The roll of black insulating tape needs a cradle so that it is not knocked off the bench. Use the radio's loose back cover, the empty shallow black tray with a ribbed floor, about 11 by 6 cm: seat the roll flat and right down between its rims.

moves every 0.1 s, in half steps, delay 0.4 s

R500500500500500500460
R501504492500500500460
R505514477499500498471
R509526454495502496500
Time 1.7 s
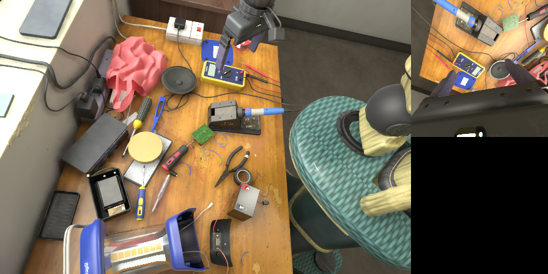C561 R538614370500600500422500437110e589506337

R512538435489506491500
R515544421482510486500
R517544417476512483500
R519544416472514481500
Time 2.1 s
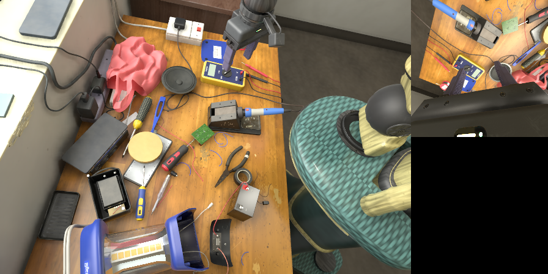C561 R538616366500600499422500437066e589506337

R518544418469514480500
R518542418469514480500
R515540418467516482500
R514540416468516483500
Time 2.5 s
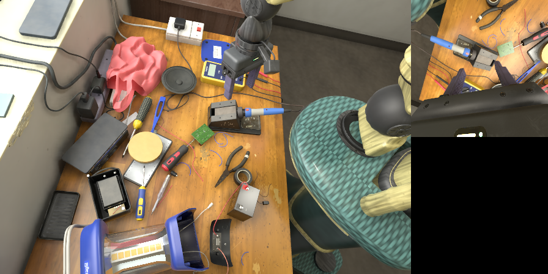C561 R542625349511598485418500443066e583508336

R515542418467514484500
R515542418471512486500
R513540422477510492500
R511534433487506495500
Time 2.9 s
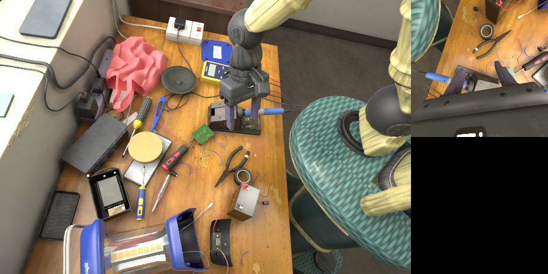C561 R545635331521590461412500453066e572514339

R509524454493504497500e474522494
R504514475
hold
hold
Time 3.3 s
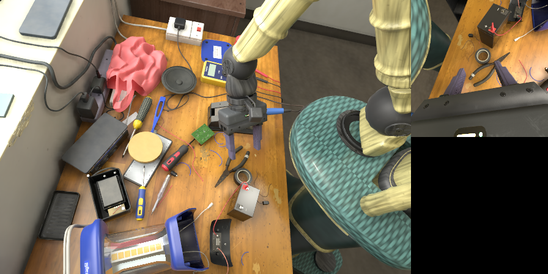C561 R548644314525578443408500460066e561523343

hold
R500500500
R500502497
R501510487
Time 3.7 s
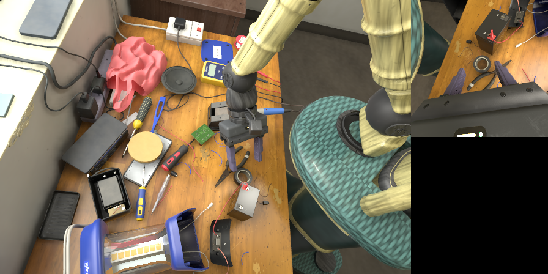C561 R549646309525577442408500461066e557526342

R504522478
R506534474
R507542478498500501500
R504536485
R504526492
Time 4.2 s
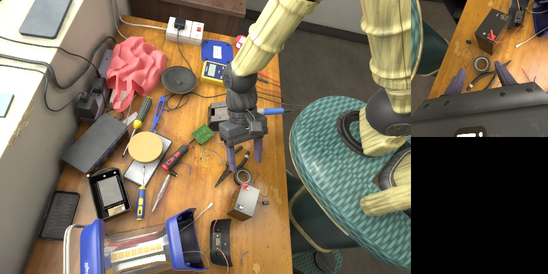C561 R549647308525577442408500461066e556527342

R502512496
hold
R500498500500500500460
R500498500500500500460
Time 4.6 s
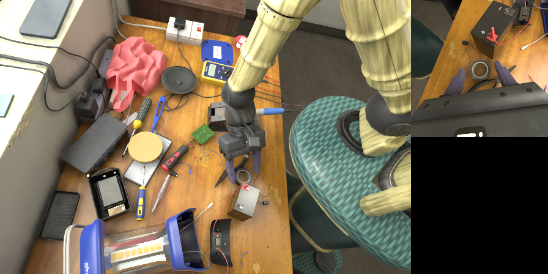C561 R550655304525577441408500461066e550533343

R500500500500500500460
R500500500500500500490
R500500500500500500490
R500500500500500500490
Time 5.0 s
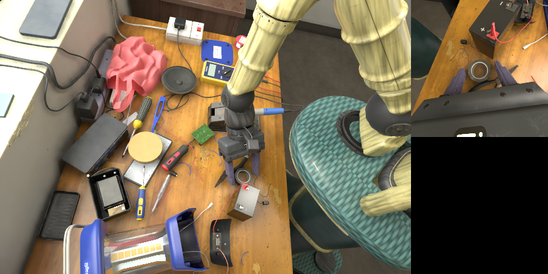C561 R551657303525577441408500461058e549535344

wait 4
R500484500
R497466502
R484446516500502500500
R465436527500508500500
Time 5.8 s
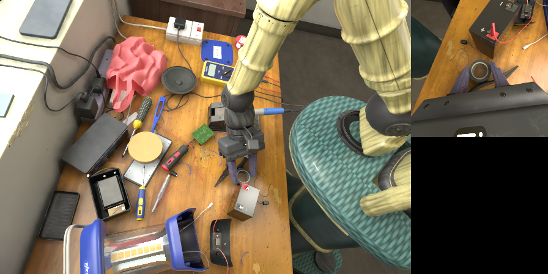C561 R550657303525577441408500461048e549535344

R439436528500516500500
R418444519500524500500
R411460502500532500500
R412474487500536500500
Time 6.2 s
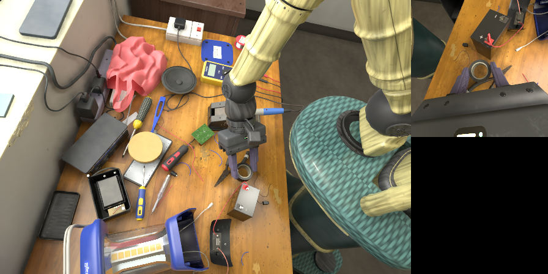C561 R548648306524577441407499462048e554529342

R416482479500538500500
R419488476500540500500
R422490477500540500500e493502483
R422492477498540501500e492504479
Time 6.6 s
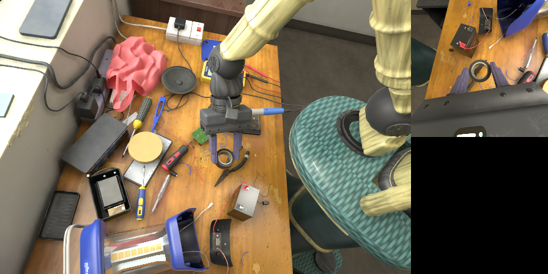C561 R531638308512577438402500481048e560523341

R421494475501540502500e493504480
R424494476501540502500e492504481
R424492476501538502500e491504480
R424494476501538502500e489508478
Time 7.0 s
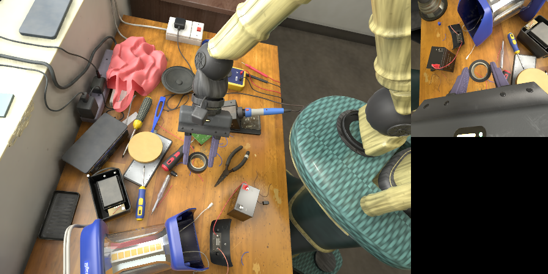C561 R513635303494577437400501510048e559524338

R424496476500540500500e490510475
R427494476500540500500e488510472
R425494477501540502500e488510469
R425494477501538502500
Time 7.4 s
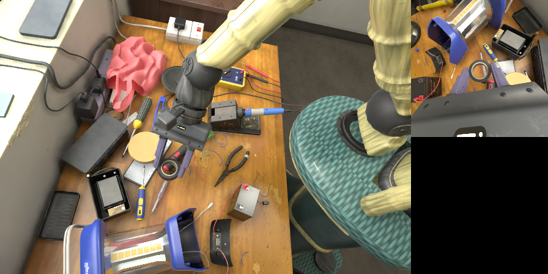C561 R497634298476577441407500538048e557525333

R425498477501538502500
R423498478501540502500
R418504478500540500500
R412512477500538500500
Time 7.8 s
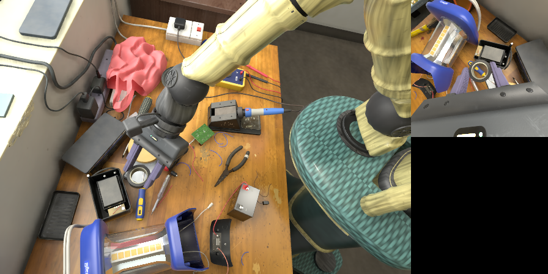C561 R480633293460577451422500563048e554527327

R408528477501532502500
R407542480501526502500
R425554487501518502500
R447556494
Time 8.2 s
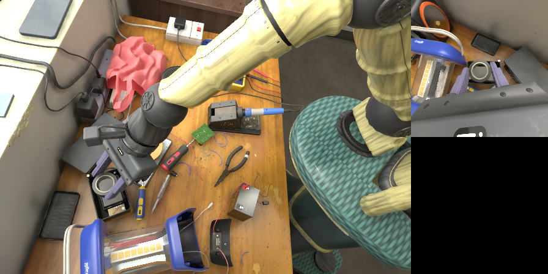C561 R463633288448577464444501583048e550532319

R467548499501504502500
R481536504
R494520502
R500506503
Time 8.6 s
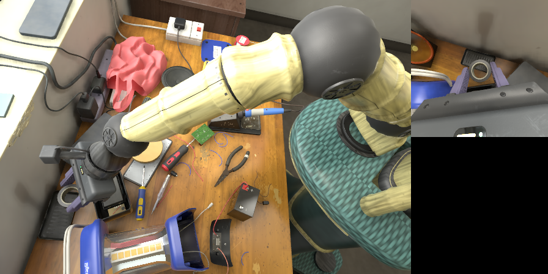C561 R446642283443577473458500591048e542546305

hold
hold
R490504490
R482506481
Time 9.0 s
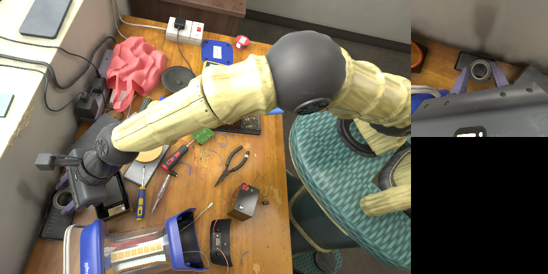C561 R442649284442577474459500591048e538554304

R479510478
R483514483500498500500
R490514493
R498514497
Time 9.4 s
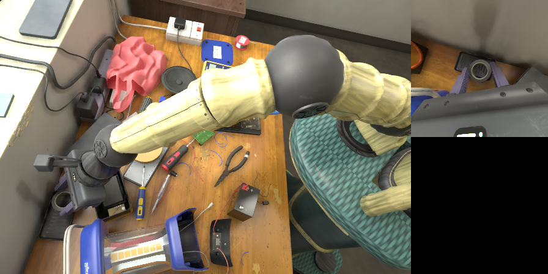C561 R441649283442577474459500591048e537555303

R500512500
R500514500
R500514500
R500512500
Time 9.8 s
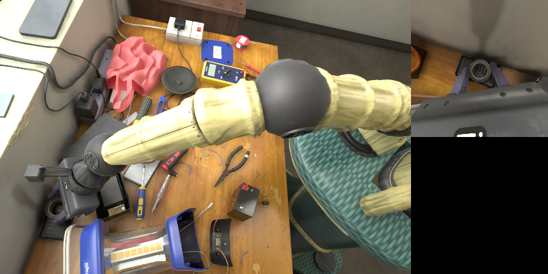C561 R438652280442577474458500591048e536561299

hold
hold
R501502502500500500510
R501502502500500500508
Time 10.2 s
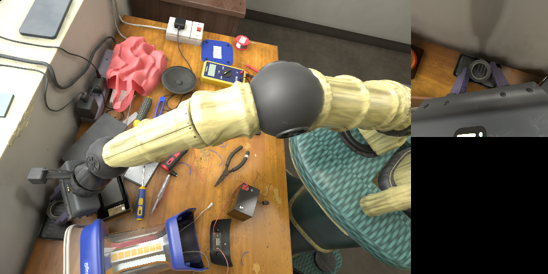C561 R438655279442577473458500591048e535563300

hold
hold
hold
R503488500
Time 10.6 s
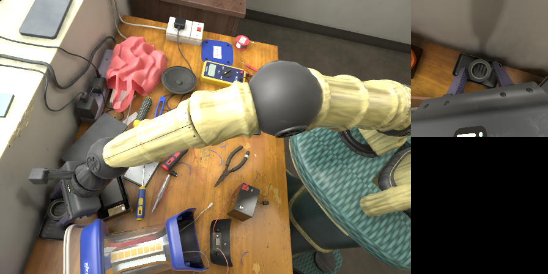C561 R438656279442577473458500591058e535564300

R506472501
R511456505
R514444510500500500519
R523432515
R531426520
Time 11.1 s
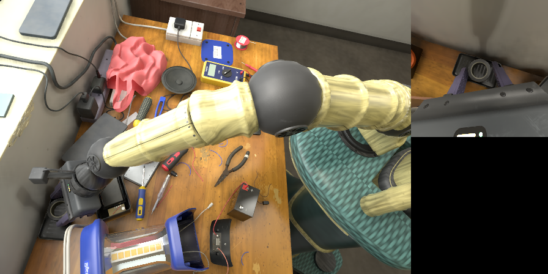C561 R438655280442577473458500591056e535563300

R533428523e537438501
R529438521e535446497
R522454514e526462499
R514468510e517474503
